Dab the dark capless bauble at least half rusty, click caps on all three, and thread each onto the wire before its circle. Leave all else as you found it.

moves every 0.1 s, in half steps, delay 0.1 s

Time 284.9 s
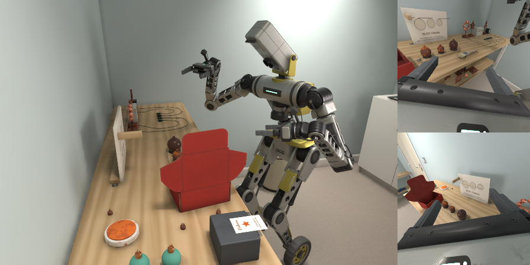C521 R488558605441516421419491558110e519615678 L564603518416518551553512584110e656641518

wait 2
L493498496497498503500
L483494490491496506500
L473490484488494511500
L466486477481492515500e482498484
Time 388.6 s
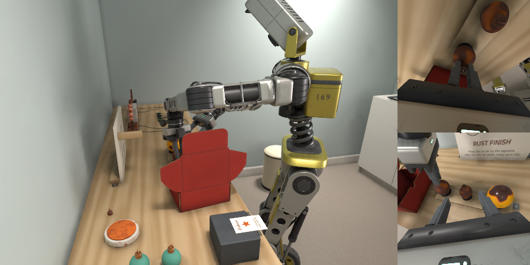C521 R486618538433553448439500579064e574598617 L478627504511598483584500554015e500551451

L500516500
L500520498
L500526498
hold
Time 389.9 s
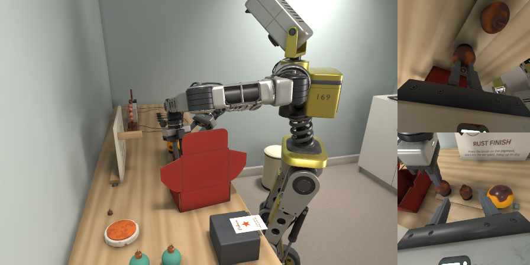C521 R486618538433553448439500579064e574598617 L478628504511598483584500554015e500552451

hold
hold
hold
hold
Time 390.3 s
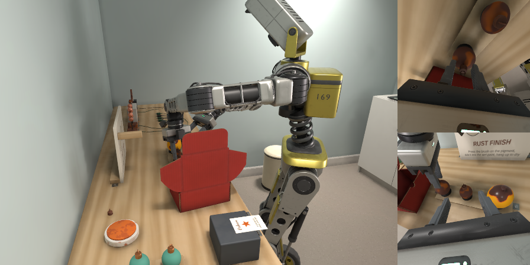C521 R486618538433553448439500579064e574598617 L478628504511598483584500554035e500552451

L500500500497474505500
L500500500494446510500
L500500500493424514500e499492502
R500500498500500500503 L500500500490408517500
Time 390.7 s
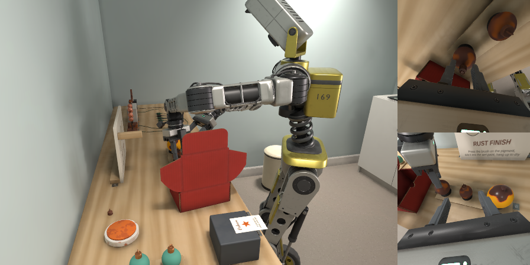C521 R486618538433553448439500579064e574598617 L478628504511598483560507579035e500551451

R498496484500498500500 L500500500488400517500
R496492466500496500504 L500500498490398517500
R494490442500492500500 L500500498490398517500
R493494421500490500504 L500500500490404517500
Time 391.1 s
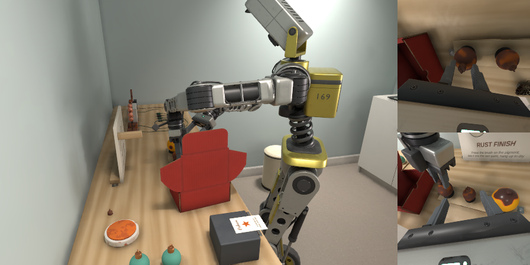C521 R485617533434553446437500578071e572598615 L478628504511598483498517599035e500551451

R491514412500488500500 L500500500496436509500
R489536412500488502500 L500498500507472502500
R490550422500490502500 L500496498516486498500
R489554437500494500500 L500496498521486495500
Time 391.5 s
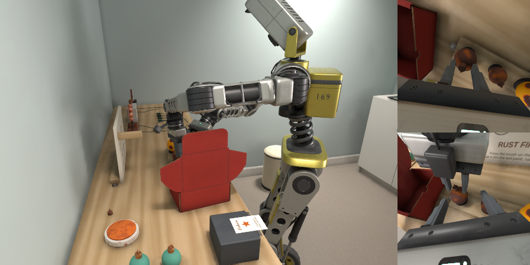C521 R483623512439553441430500571075e563603599 L478627504512599490457514589035e501551447

R485548456500496500500 L500496498523484494500
R485538471500498500503e485500473 L500496498523484494500
R483530481 L500496498519488493500
R484528483 L500496498513492495500
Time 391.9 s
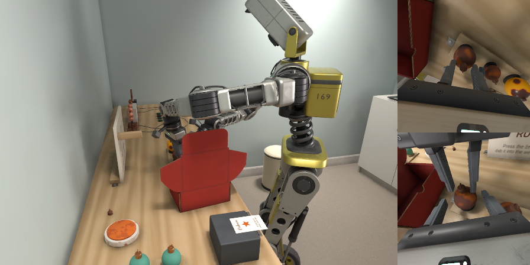C521 R480632505441553439429500570078e560604592 L478626503517598508448502585035e503553439

R484526485
R487522487
R492512494
hold
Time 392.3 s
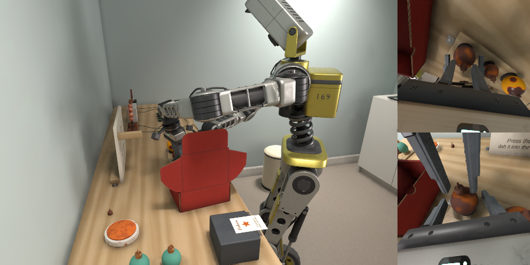C521 R477636502440553439429500570078e559604588 L478626503518598511446500584035e504553438

R500500500
R500500500500500500460 L500500500500500500464
R500500500500500500460
R500500500500500500460
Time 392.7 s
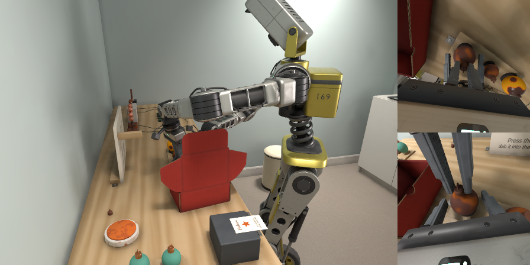C521 R477636502440553440429500570061e559604588 L478626503518598511446500584016e504553438

R500500500500500500490
R500500500500500500490
R500500500500500500490
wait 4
L500492500
L500482500
L500476502
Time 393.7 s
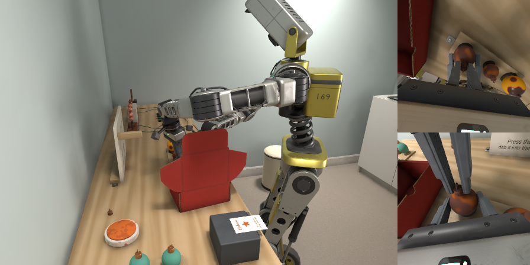C521 R477636502440552439429500570058e559604588 L478625503518598511446501584015e504553438

L501474504
L499470504
L500480498
L500490498
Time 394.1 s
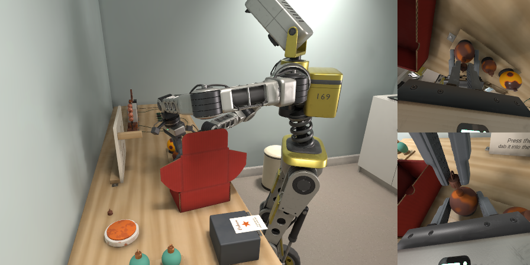C521 R477637502440553440429500570058e559604588 L478620503518598511446500584015e504551437

R500500500500500500519
L500500500
hold
hold
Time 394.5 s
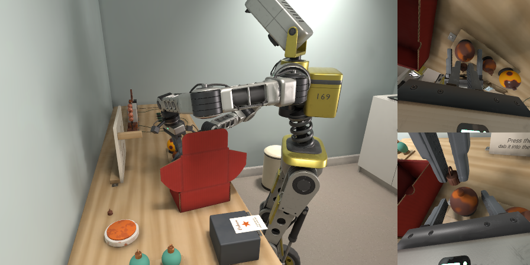C521 R477637502440553440429500570077e559604588 L478619503518598511446500584015e504550437

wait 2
R508490506 L493486504500498500500
R516476515 L482468512500496500500
R525460525 L470448528500492500500
R531448534 L461440544500490500500
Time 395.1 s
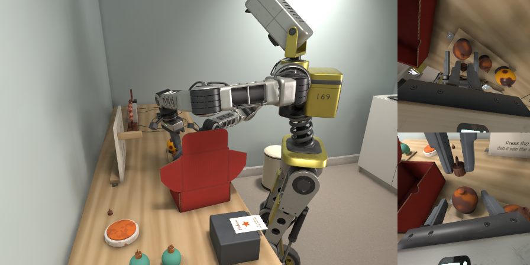C521 R479633504440553440429500570077e560604590 L475615505518598512444500583015e504549438

R536442539 L465452570500488500500
R536444537 L474476590500488500500
R527456528 L485504600500490502500
R519472518 L496526602500494502500
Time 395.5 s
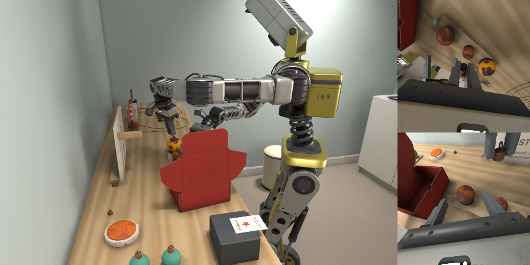C521 R487620513440553440429500570077e564603601 L468607524517598513437500578015e499546457

R508486508 L502536600500494500500
L503540600500494500500
R500500500 L504538596500496502500
L505534587500496502500
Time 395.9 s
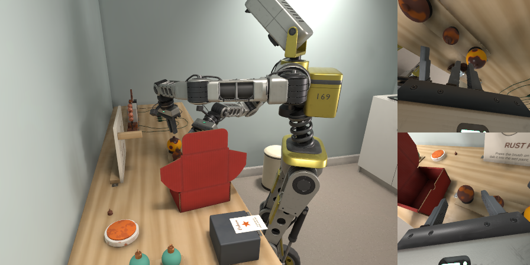C521 R488618514440553440429500570077e565602603 L469614543517598513434501575015e499550474

L502526567
L501518545500498502500
L501508522
L499502506
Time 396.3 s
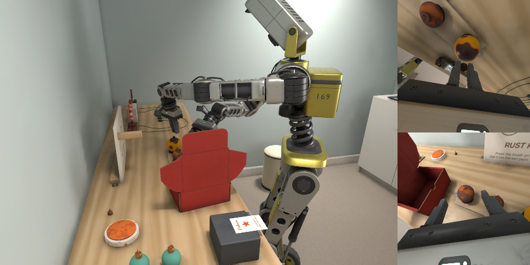C521 R488618514440553440429500570077e565602603 L470619557516598514433500574015e504555492

hold
hold
L492506494
L487510489
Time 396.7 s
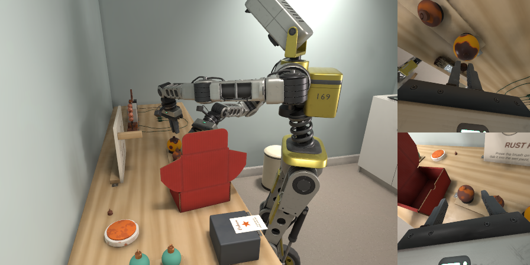C521 R488618514440553440429500570077e565602603 L469620556515598514433500574015e505555493

L487512489
L490512492
L495514495
L498514499
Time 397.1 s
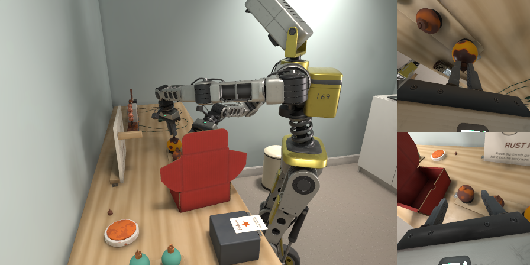C521 R488618514440553440429500570077e565602603 L467622555515598514433500574015e505556493

L500514500
L500514500
L500514500
L500516500
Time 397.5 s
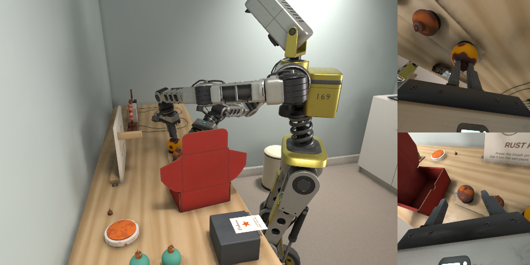C521 R488618514440553440429500570077e565602603 L466625554515598514433500574015e506558494

L500522500
L500524500
L500526500
L500524500
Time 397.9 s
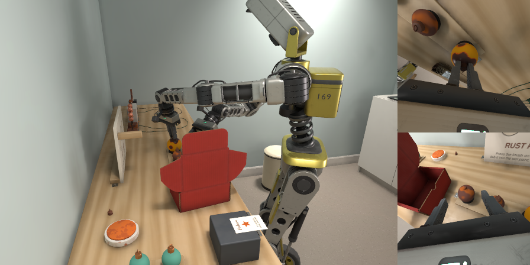C521 R489618514440553440429500570077e565602603 L467625555515598514433500574015e506558495

L500514500
L500504500
L500502500
L500500500500498500500
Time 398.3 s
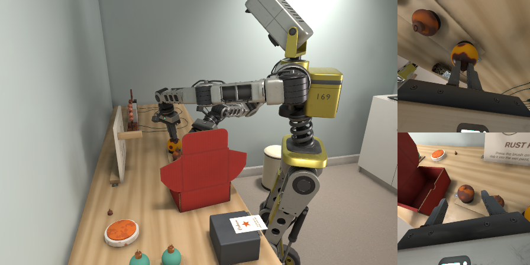C521 R488618514440553440429500570077e565602603 L467625555515598514433500574015e506558495

hold
hold
L498500500500500500520
hold
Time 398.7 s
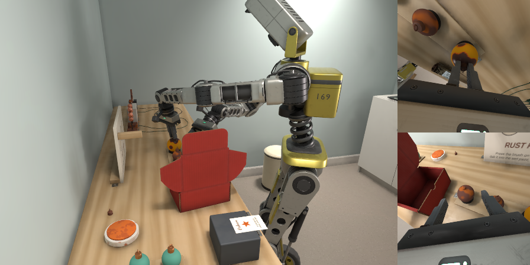C521 R488618514440553440429500570077e565602603 L466625555515598514432500574016e506558494

hold
hold
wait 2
L500484498
R499498502 L499466496
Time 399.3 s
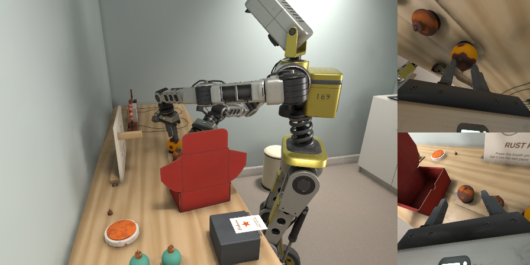C521 R488618514440553440429500570077e565602603 L466625555515598514432500574035e506558495

R495492514501504498500 L497444486501504506500
R486484528501510498495 L494430477501510512500
R477472549503516497500 L491434461498514519500
R469460567503522497492e492476525 L490446451498518525500e482446424
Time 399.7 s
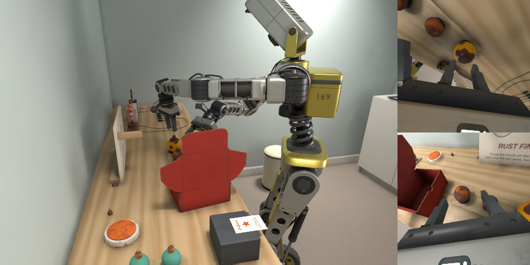C521 R485615520437555444434500575072e565601605 L465611549507599513437494578035e501549483

R463452579505526495500e488472528 L489452447496522528500
R460450584505526495496e488472526 L491452447496522528500
R461450586502528493500 L491452447494522528500
R461448587502528493496 L491450445494522526500
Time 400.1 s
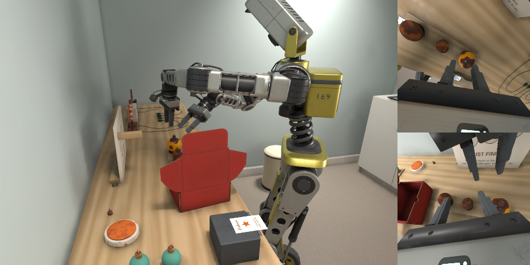C521 R478605536431558457447500585063e563596609 L463601539490599511451486586035e499540470

R463448585504528493500 L491450447492522527500
R461450586504528493495 L491450445490520527500
R461450586502528493500 L491450445490520527500
R463450587502528493496 L491450447488520526500
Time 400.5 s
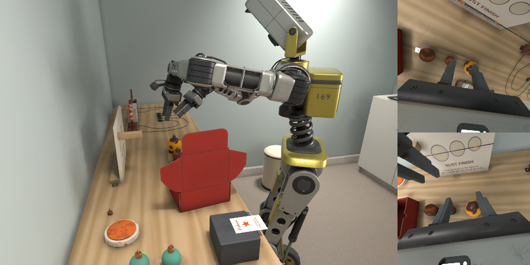C521 R470594554427563474467500594054e559589613 L461590527471595508469483593035e501532456

R463450587502528493500 L491450447488520526500
R463450587502528493496 L489450445486518526500
R465450587502528493500 L491448445486518526500
R465448585501528494495 L491448447484518527500
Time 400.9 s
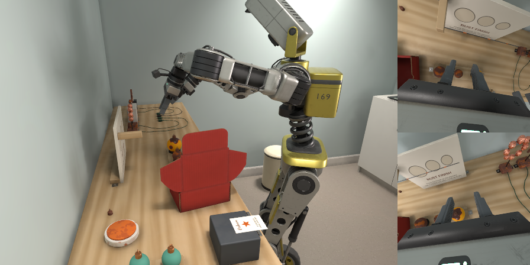C521 R461582576427568492490500599046e554578616 L459578513451587505488488599035e506524442

R465448585501528494500 L492452449483516525500e525476457
R465450585501528494497 L493456452485514522500e524478463
R468452580501526494500 L494464465490510517500
R470456573501524494500 L496478476492506510500
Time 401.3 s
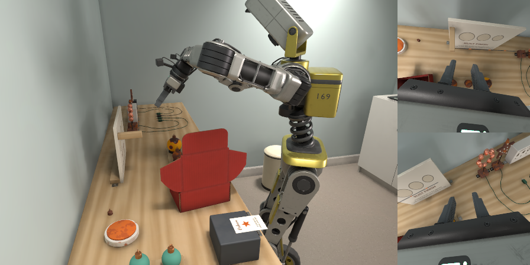C521 R454571594430571507510500599038e548568616 L457568504438578502500498600035e511520433

R477466557501518496500 L497490488495504505500
R485478539500512498500
R494488518500506498500
R499496504500502500497
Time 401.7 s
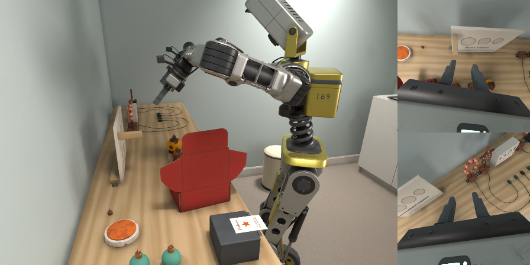C521 R450565603433573513520500598038e546563615 L457567502436577501502500600035e512520432

R500502498500500500497 L500500500
hold
hold
hold
B500500502
